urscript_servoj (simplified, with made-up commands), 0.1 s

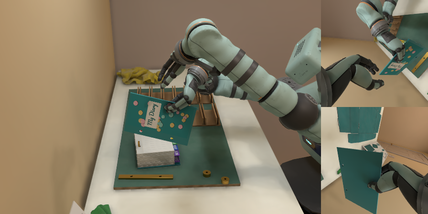R joints 106 46 -37 99 86 -95 -3, 640 -41 291, 82 -18 -55, 18 98 -5, 0, tips 13 33 104, 19 45 105, 5 42 105. L joints 140 35 -63 32 -92 97 78, 665 10 397, 56 -14 -82, 17 98 -5, 25, tips 13 -20 105, 20 -58 106, 5 -58 105. Torso joints 104. Base. Camera 883 970 800, -19 -88 -44, -97 23 -3
right: servoj([1.8540, 0.8026, -0.6439, 1.7228, 1.5073, -1.6549, -0.0480])
right: rq_move(255)
right: set_thumb([0.013, 0.033, 0.104])
right: set_index([0.019, 0.045, 0.105])
right: set_middle([0.005, 0.042, 0.105])
left: servoj([2.4373, 0.6157, -1.0993, 0.5506, -1.6016, 1.6898, 1.3671])
left: rq_move(175)
left: set_thumb([0.013, -0.020, 0.105])
left: set_index([0.020, -0.058, 0.106])
left: set_middle([0.005, -0.058, 0.105])
set_torso([0.104])
set_base([0.000, 0.000, 0.0000])

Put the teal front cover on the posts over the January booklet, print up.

right: servoj([1.8531, 0.8014, -0.6422, 1.7294, 1.5094, -1.6517, -0.0565])
right: set_thumb([0.016, 0.068, 0.083])
right: set_index([0.016, 0.027, 0.095])
right: set_middle([0.002, 0.023, 0.090])
left: servoj([2.4235, 0.6370, -1.0924, 0.6054, -1.6012, 1.6713, 1.4018])
left: rq_move(173)
left: set_thumb([0.013, -0.021, 0.105])
left: set_index([0.020, -0.057, 0.105])
set_base([0.000, 0.000, -0.0003])
